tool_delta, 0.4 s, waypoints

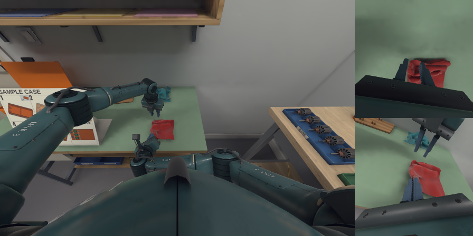R -137 532 349, 0 42 91, 83 -50 23, 2. L -134 517 497, -1 100 9, 97 3 -23, 30. Base. Head 0 48. Camera 577, 0 74 67, 100 0 0

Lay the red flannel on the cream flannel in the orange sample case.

R500500500500500500498 L494529483497493552503 B500500500
